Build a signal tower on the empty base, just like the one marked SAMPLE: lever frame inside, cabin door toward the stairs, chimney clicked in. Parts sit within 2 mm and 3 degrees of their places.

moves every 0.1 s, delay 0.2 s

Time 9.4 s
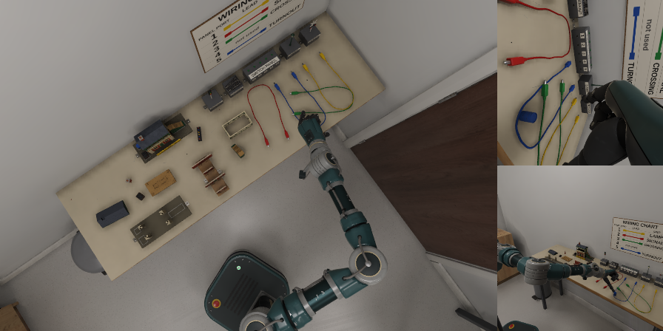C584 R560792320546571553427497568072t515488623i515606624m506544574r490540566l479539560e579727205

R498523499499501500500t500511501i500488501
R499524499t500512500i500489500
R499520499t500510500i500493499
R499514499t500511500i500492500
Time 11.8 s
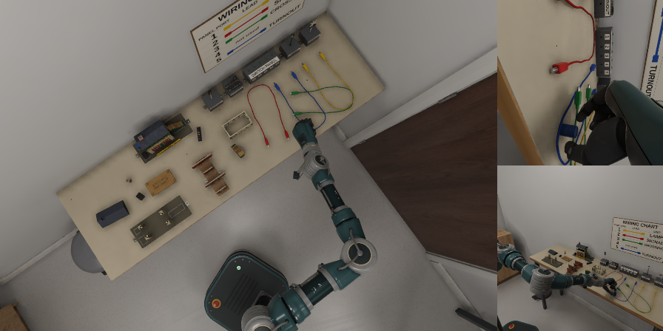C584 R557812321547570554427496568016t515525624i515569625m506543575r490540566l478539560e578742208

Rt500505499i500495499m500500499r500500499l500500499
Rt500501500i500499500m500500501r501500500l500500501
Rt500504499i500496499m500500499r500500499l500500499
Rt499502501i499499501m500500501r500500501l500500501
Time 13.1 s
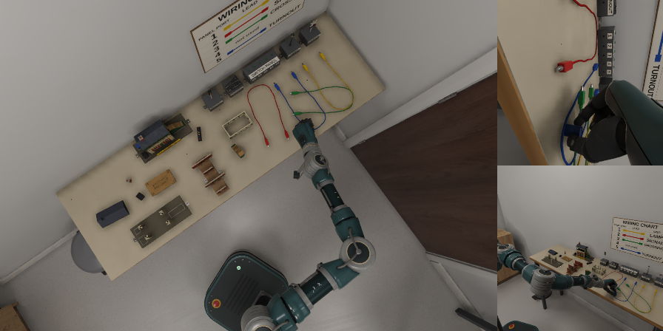C584 R558813322547570554427496568004t515533625i515561626m506543574r490540566l479539559e577743208

Rm500500497r500500497
Rm500500497r500500497l500500498
Rm500500497r500500497l500500498
hold
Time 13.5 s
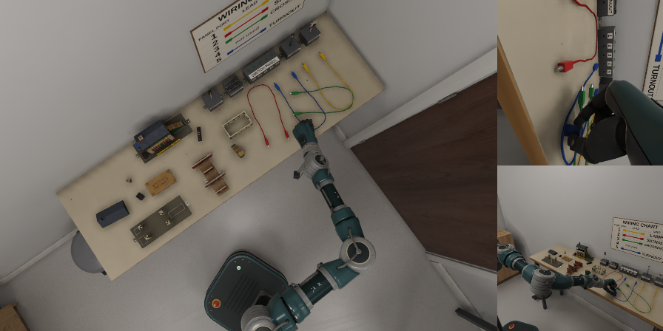C584 R558813322547570554427496568003t515534624i516560625m506543570r490540562l479539556e577743208

R499495499t502513496m500500497r500501497l500501498
R498487499
R494479496m500500497l500501498
R487474491500499499500e504490495
R476475485m500501498r499501499l500501499
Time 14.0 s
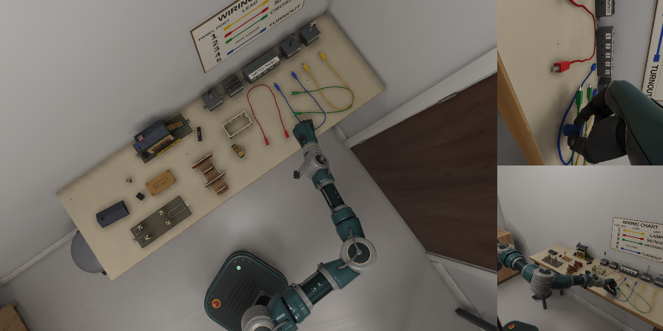C584 R558812322547570554427496568003t515534624i516560625m507544566r490540558l479540553e577742208

R465479479500498500500
R457485474
R454490472500498500500r500502499
R453495471500497500500
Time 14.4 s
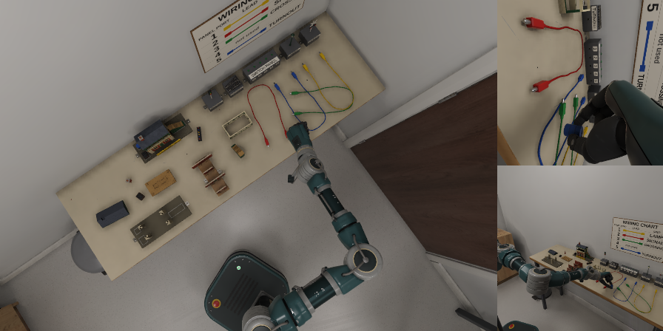C584 R549801316546569555425497567003t515535624i516561625m507544563r490541556l478541551e580739204

R453497471e498511502
R453498471500498500500
R452497471500497500500
R452498471499497500500
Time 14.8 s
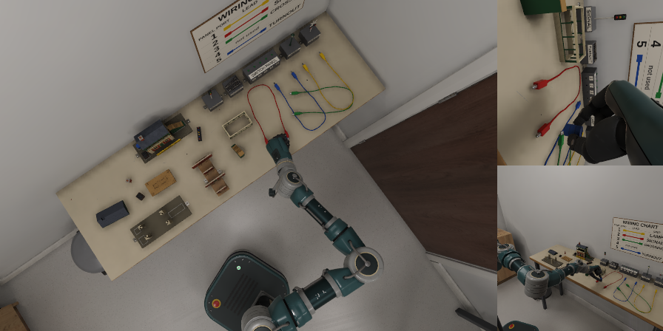C584 R530798304544569557423496564003t515535624i516561625m507545563r490543556l478541551e581742202

R452498471499497500500e489503517
R452498471e487503520
R453497471500498500500e484500523
R453497471500497500500e480498526
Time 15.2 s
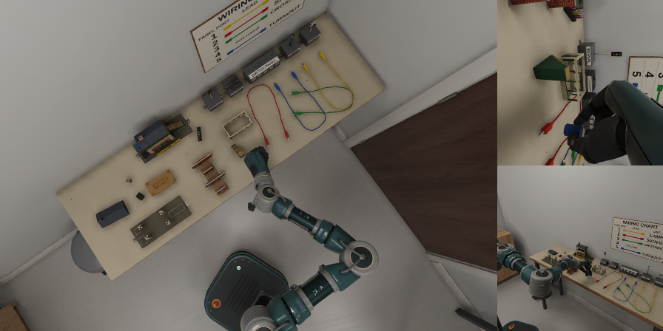C584 R510797292542569558421496561003t515535624i516561625m507545563r490543556l478541551e578744207

R453498470
R453497471500498500500
R452498471500497500500
R453498471500497499500
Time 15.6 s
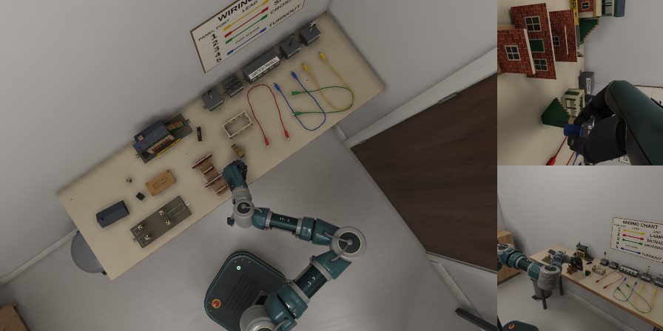C584 R490796281540569560419496559003t515535624i516561625m507545563r490543556l478541551e570744218

R453497471500498499500
R453497470499498500500
R453497470499497500500
R454497471500497500500
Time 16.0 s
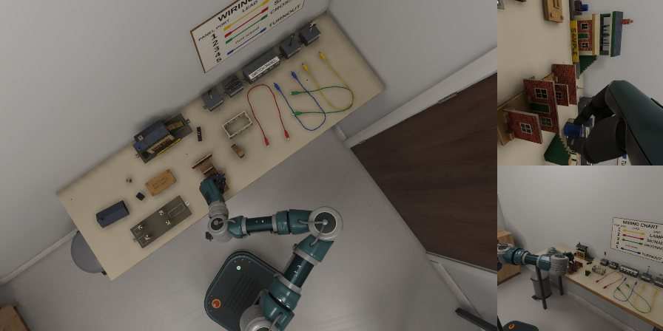C584 R471795269538569561417496555003t515535624i516561625m507545563r490543556l478541551e552739233

R454497471e437486520
R454497470500498500500e435486515
R453496471500497500500e436488509
R454497470500497500500
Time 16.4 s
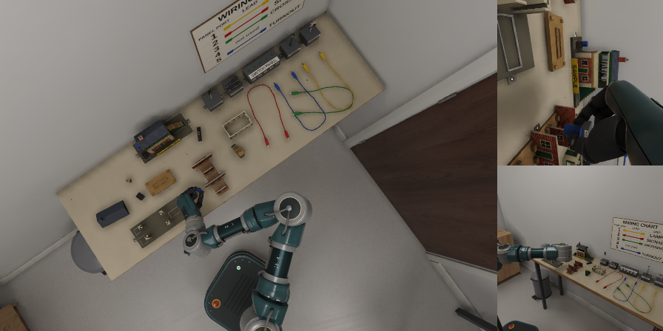C584 R451795257536570562415497553003t515535624i516561625m507545563r490543556l478541551e528735244

R454497471500498500500
R454497471500498500500
R454497471500497500500e446499492
R454498470500497500500e445498487
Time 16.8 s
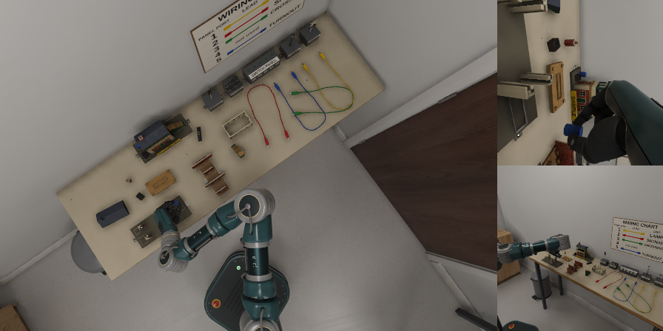C584 R431794245534569564413497549003t515535624i516561625m507545563r490543556l478541551e501731246

R454498470500497501500e449499485
R455501471500497501500e453504483
R457507473e455507481
R463513476500498500500
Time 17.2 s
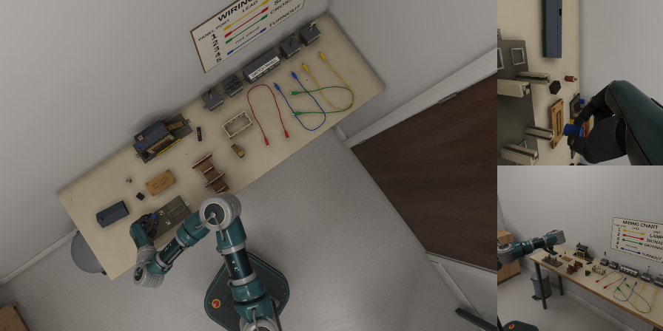C584 R412793233531569565411497546003t515535624i516561625m507545563r490543556l478541551e478731241

R470518480500498500500
R479522486
R487522491500499501500
R494521495
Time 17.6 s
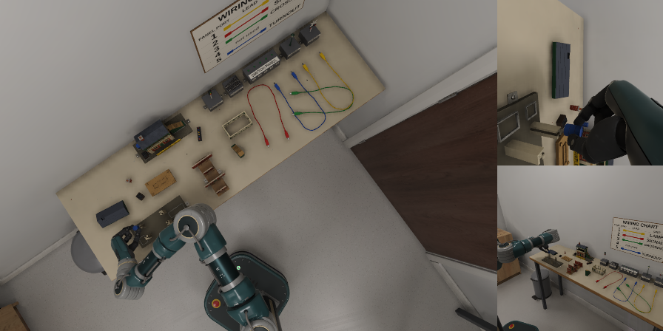C584 R396798223530569565410497544003t515535624i516561625m507545563r490543556l478541551e462735233

R499517497
R500510498
R500504498
hold
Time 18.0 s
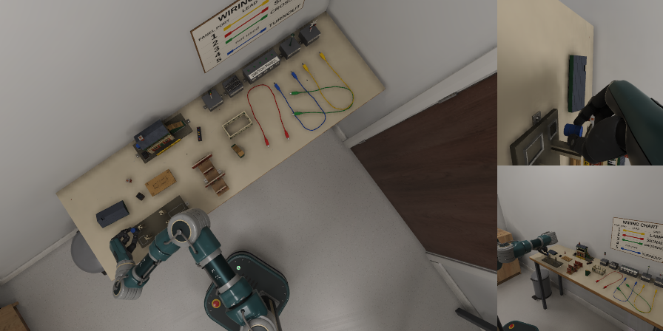C584 R392807221529570566410497544003t515535624i516561625m507545563r490543556l478541551e458740231

hold
hold
R501500498
R501501498501501500500
R501502497501502500500
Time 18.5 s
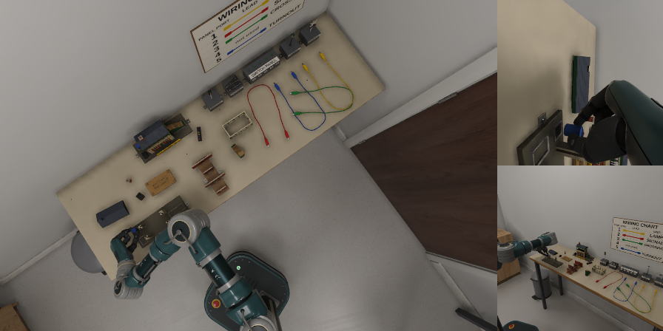C584 R392808221529570566410497543003t515535624i516561625m507545563r490543556l478541551e457741230

R501502497500503500500e495499497
R502501497500503500500e497501498
R502500497e499502499
R501502498500501500500e498502498
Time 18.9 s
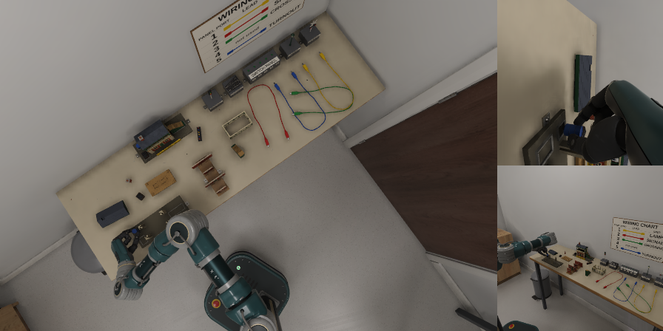C584 R392809220531570565411496546003t515535624i516561625m507545563r490543556l478541551e456742230

R500505499
R500505499
R501504499
hold
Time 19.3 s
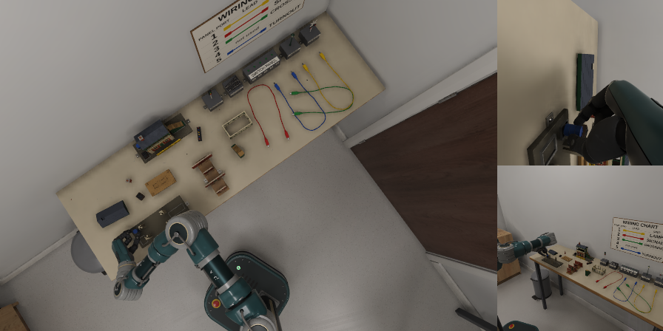C584 R393810220532570564412496547003t515535624i516561625m507545563r490543556l478541551e455742229

R500501498
hold
hold
R501500499t502510497i501492498
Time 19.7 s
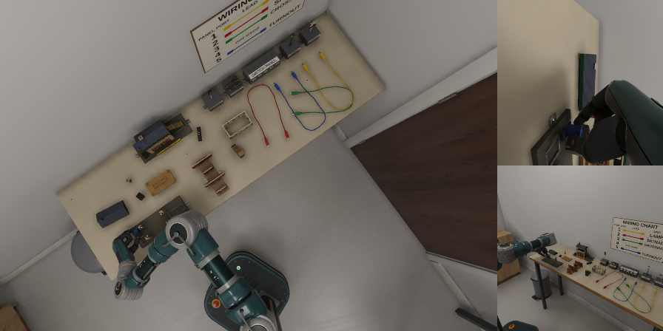C584 R393811220532570565412496547003t515535624i516561625m507545563r490543556l478541551e455743229

Rt501503499i501497499
Rt500499500i500501500
Rt500498500i500501500
Rt500498500i500501500
Rt500498500i500502500
Rt500494500i499505500m500500502r500499501l500499501
Rt500493500i499506500m500498504r500499502l500499504
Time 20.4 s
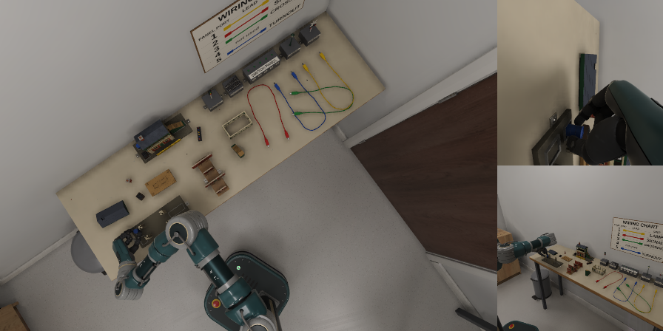C584 R393811220532570564412496547006t514532624i516563626m507545563r490543556l478541551e455743229

Ri500503500m500499507r500498506l500499503
Ri500501500m500500504r500499504l501499506
Rm500500502r500499507l501499504
Rm500500502l501499504
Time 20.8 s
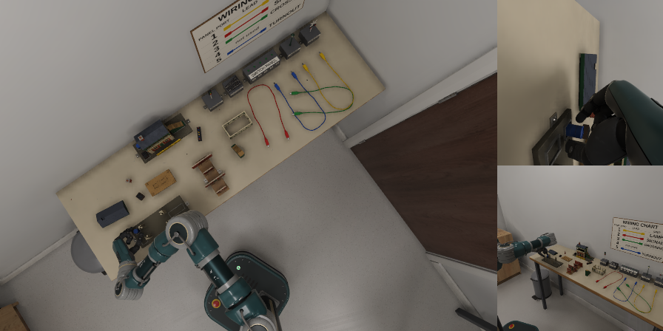C584 R393811220532570564412496547015t514525624i515568626m507543568r490541560l478540554e455743229

Rt501500500r500499503
Rm500500502r500500501
Rm499500502r500500501
R500498499m499500502
R500491499m500500502
R500482499m500500502
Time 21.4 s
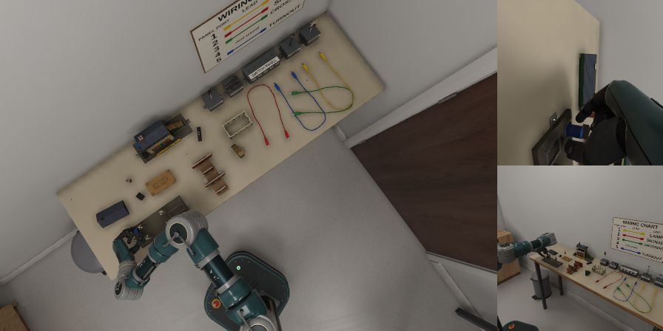C584 R393811220532570564412496547016t515525624i515568626m507543571r490540566l479539559e455743229

R504473503499502502500m500501502
R510468510496503503500t500503500i500497500
R520471520491505506500i500497499
R528477528487506508500t500507498i500493498m500500498r500500498l500501499
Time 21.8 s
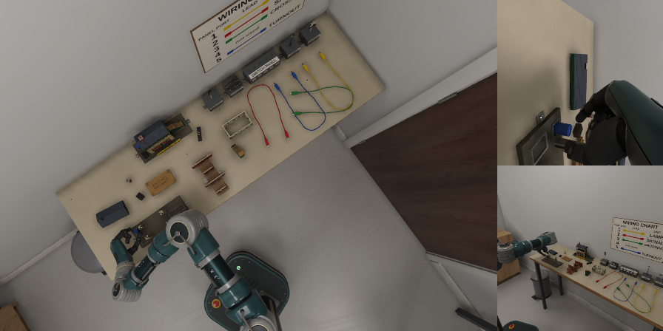C584 R393805220531570564412496548016t515525624i515568626m506543574r490540566l479539559e457740230

R532485532485508509500t499500500i500499500m500499500r500499500l500501500
R532490533485508510500t500503500i500497500m500500499r500500499
R532495532486508511500t501506499i501494499m500500498r500501498l500500498
R532497532487508511500t500500501i500500501m500501501r500500501l500499501
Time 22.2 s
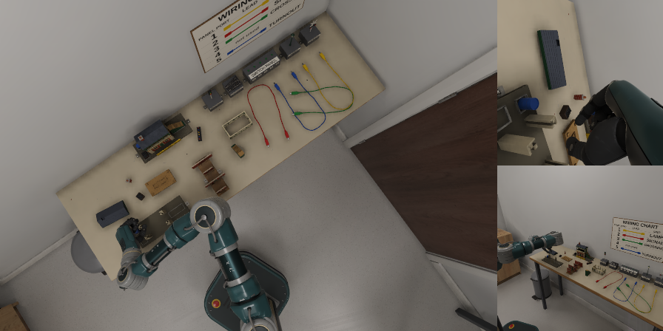C584 R403796231528583549417496556008t515530623i515563624m506543573r490540565l479539559e477736241

R533497532487508511500t500501500i499500500m500500501r500500501l500499501
R533497533487508512500t499497501i499503501m500500502r500500502
R533498533487508513500
R533498532487507513500t500498500
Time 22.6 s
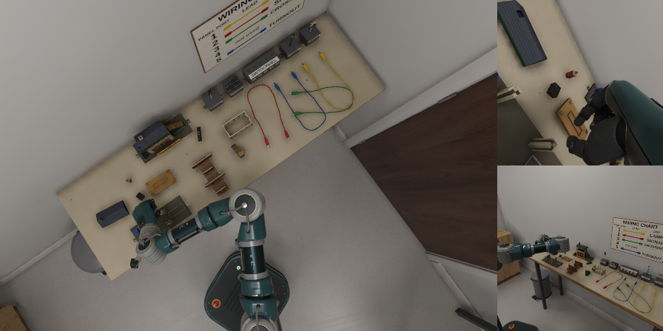C584 R416795244518594528425495565007t515531624i516562625m506544574r490540565l478539559e503737246

R533497532488507513500
R533497533489508513500
R533498533489508514500
R534499532489508515500
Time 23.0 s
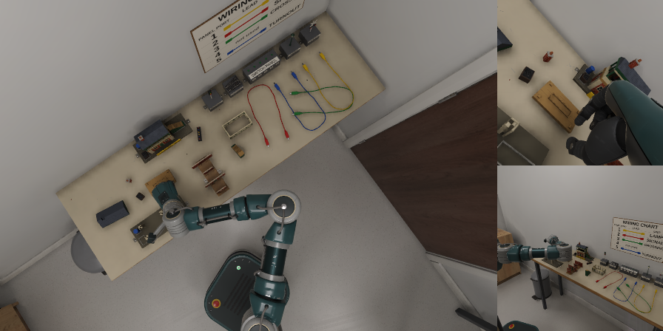C584 R428794256505599511432495573008t515530624i515563626m506543574r490540566l478539560e528738243

R534498532490508515500
R534498532490508515500
R533499531491507515500e529500482
R532500529492507514500
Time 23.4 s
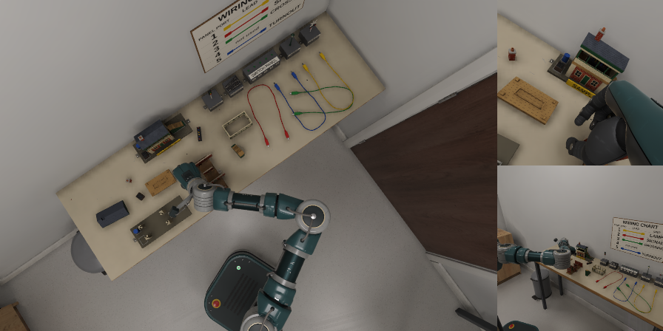C584 R443794271482598494443495582009t515530624i515563626m506543574r490540566l478539560e547737236

R528502526493507513500
R524503522494506512500
R520506518496505510500
R517508514497504508500
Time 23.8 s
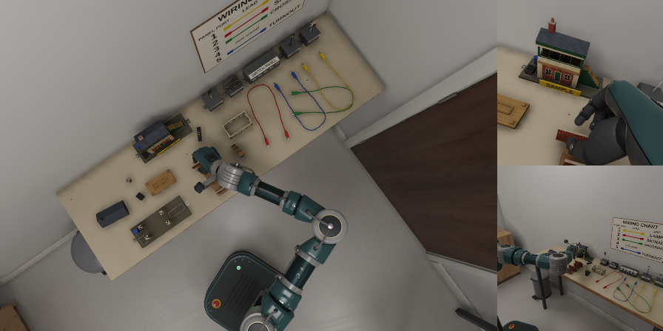C584 R455794283462591484452495588009t515530624i515563626m506543574r490540566l478539560e557737230

R512509509498503505500
R507509505498502503500
R503506501
hold
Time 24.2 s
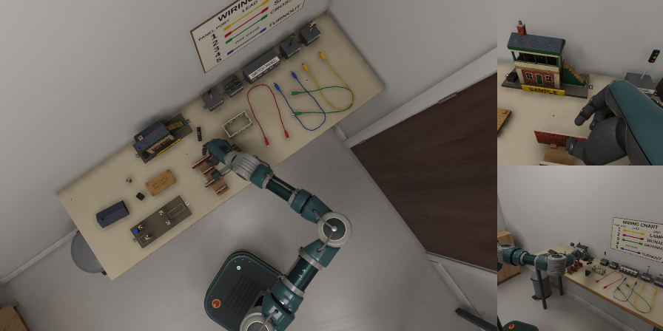C584 R461797290450585482458494591009t515530624i515563626m506543574r490540566l478539560e560736227

hold
hold
hold
hold
hold
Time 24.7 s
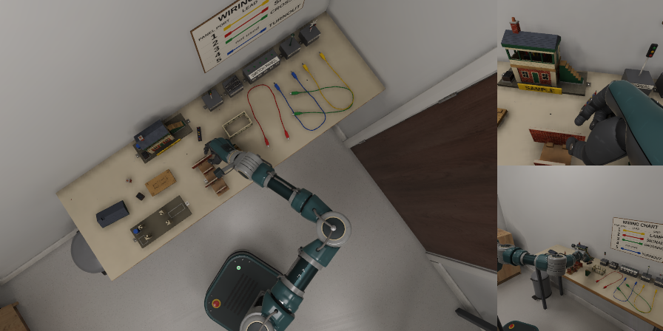C584 R462799291449584482459495591009t515530624i515563626m506543574r490540566l478539560e560736228

hold
R494503496500499500500
R489509495500498500500
R486512494
R487512494t500502500i500497500
R489510493t500503499i500496499
R493507494t500507499i501492498m500500498r500500498l501501498
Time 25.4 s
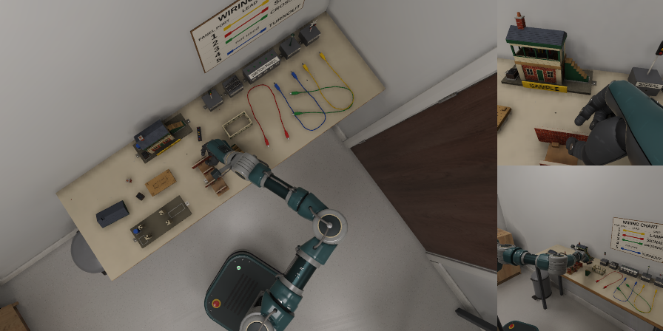C584 R459802290450584481457495590009t515530624i515563626m506543574r490540566l478539560e557737230

R496503495t500500501i500499500m499500500r500499500l501500500
Rt500501500i500498500m500500499r500500499
Rt500499501i500503501m500500501r500500501l500500501
Rt500503499i500498499
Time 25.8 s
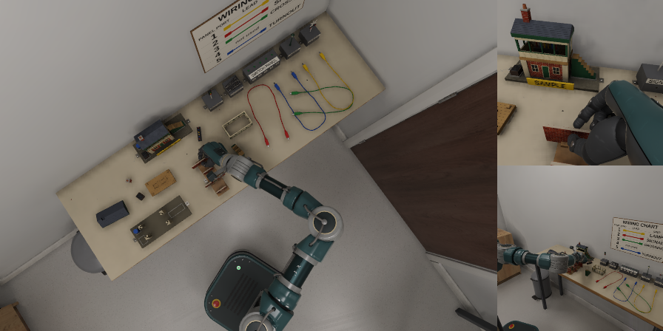C584 R455805288450584481457495590001t515534624i516558624m506543573r490540565l479539559e555737231

Rt500501500i500500501
Rt500505500i500497500
Rt500503501i500497501
Rt500504500i501495500
Rt500505500i501495500
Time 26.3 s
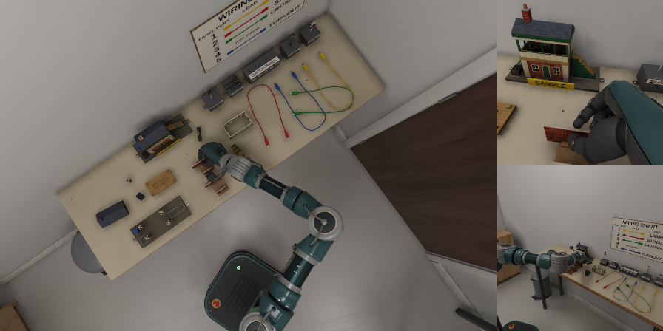C584 R455805288450584481457495590000t515535624i516558625m506543574r490540566l479539560e555737231

Rt500505500i501495500
Rt500504498i500495498
Rt500507497i501491496m500500497r500500497l500500498
Rt501511496i501491496l501500497
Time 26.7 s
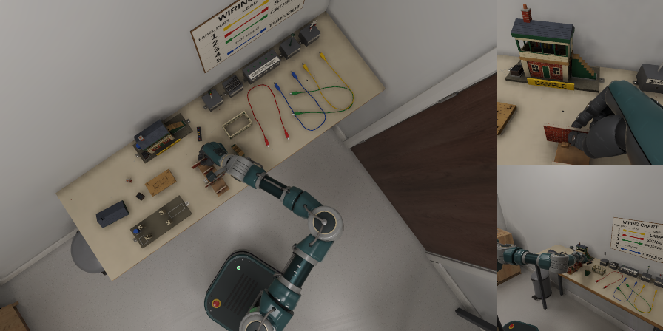C584 R455805288450584481457495590000t515539625i517555626m506543574r490540566l479539560e555737231

Rt501513495i501494497m500500497r500500497
R500498498t502512496i501495497m500500497r500500497l501501497
R500492498m500500497r500500497
R498484497
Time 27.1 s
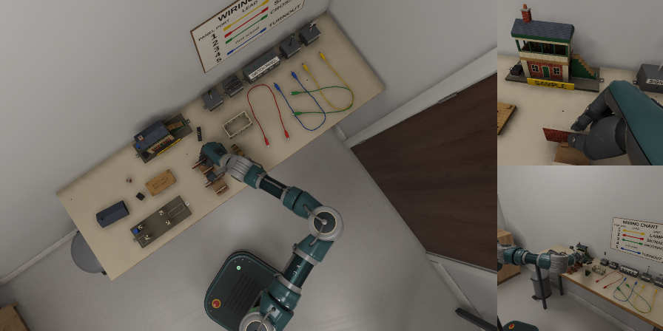C584 R455805288450584481457495590000t515537625i517550625m506543571r490540563l479539557e555737231

R492478490i501495497m500500497r500500497l500500498
R485477481
R477479471i501495497m500500497r500501497l500500498
R472483465
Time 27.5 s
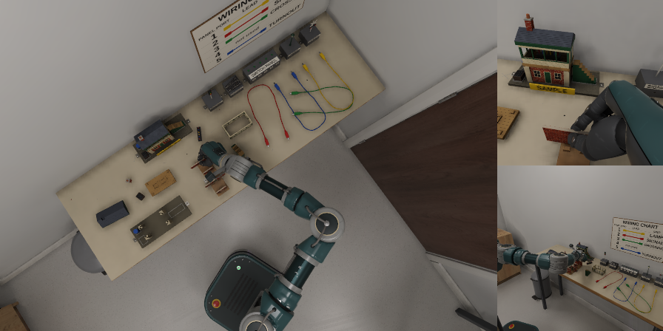C584 R454800287450584481457495590000t515537625i517550625m506543568r490540560l479540554e556737230

R467486460500499500500i501495497m500501497l500501498
R466489459i501496498r499501499
R465490458
R466491458
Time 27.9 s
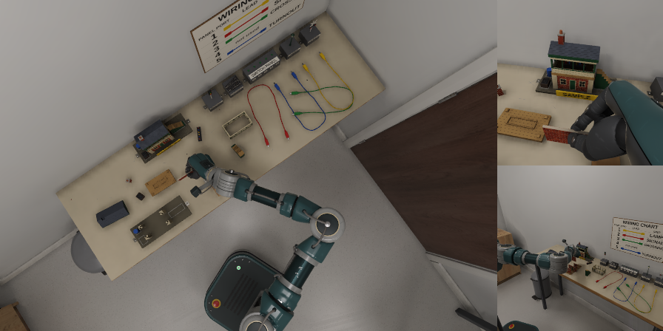C584 R445793276450584481457495590000t515537625i517550625m506544565r491541557l479540552e555737231

R466491458i501496497r500501499l500501500
R467492459
R468493460t502513496i501493497m500501500r500501499
R470494462t502510497e469502514
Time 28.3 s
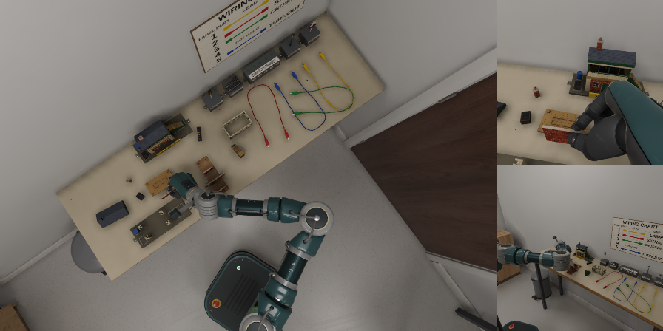C584 R431789259450584481457495590000t515537625i517551625m506545563r490542557l478541551e547738236

R473496466
R476498471t501508497i501489496
R481503475
R485505480
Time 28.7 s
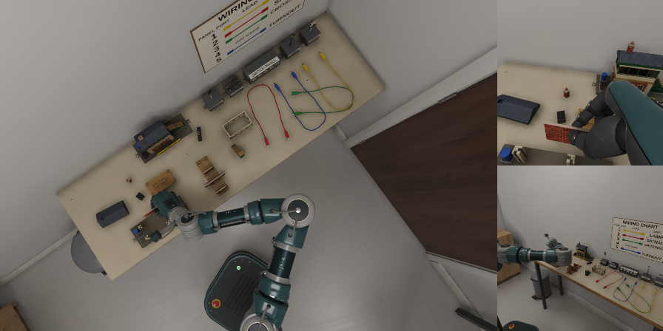C584 R416786242449584481457495590000t516540624i517554626m506545563r490543556l478542551e534740242

R491507487
R495508493
R499506497
hold
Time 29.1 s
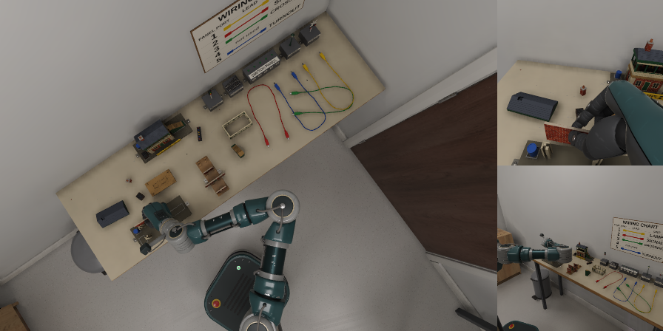C584 R410788234449584481457495590000t515539624i516553626m506545563r490543556l478542551e525742244

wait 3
R500500499
hold
R501500499
hold
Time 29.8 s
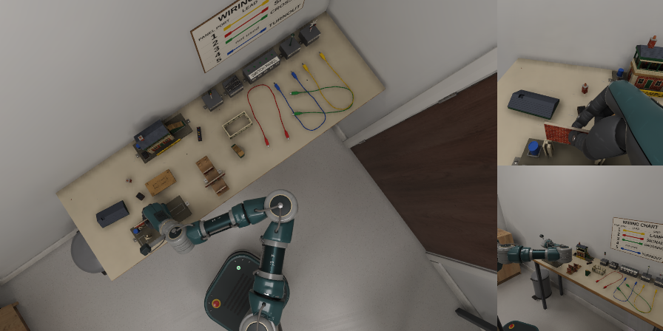C584 R409790234449584481457495590000t515539624i516553626m506545563r490543556l478542551e524742244

hold
R500499499
hold
R500499499501500499500
R499499498502499498500
R499499497502499498500
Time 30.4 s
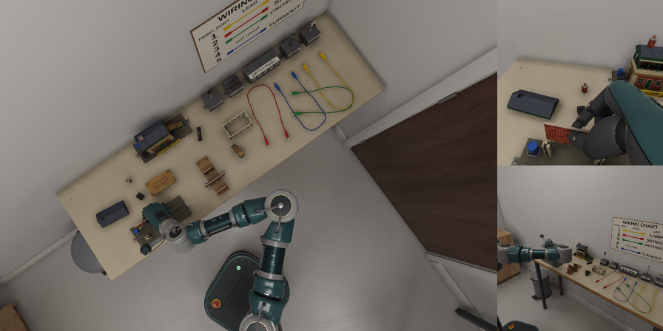C584 R409790234450584481457495590000t515539624i516553626m506545563r490543556l478542551e524742244

R500500497502499498500
R500500498503499498500
R500500498503499498500
R500499498502499498500
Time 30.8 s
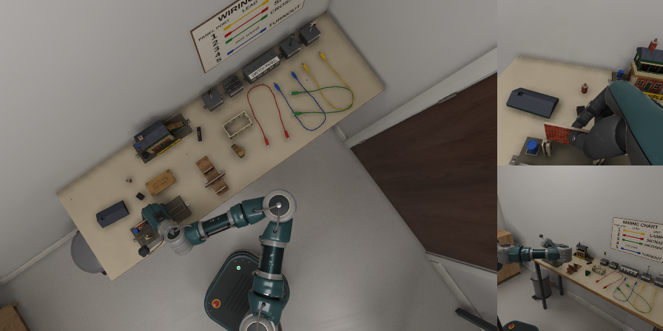C584 R409790233452586482455493589000t515539624i516553626m506545563r490543556l478542551e523742245

R500499498502499498500
R499499498503499498500
R499499498503499498500
R500499498502499498500
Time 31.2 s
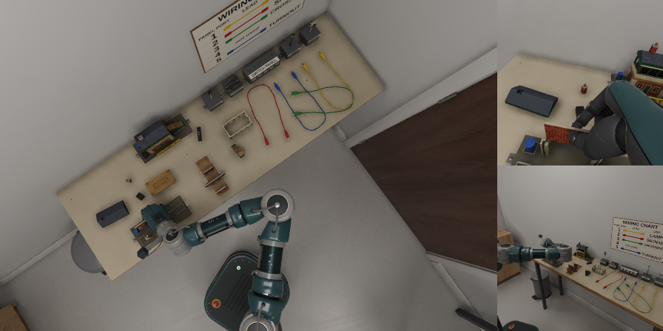C584 R409790233455588485454492588000t515539624i516553626m506545563r490543556l478542551e522742245

R500500498502499498500
R500502498
R500504498
R500504498
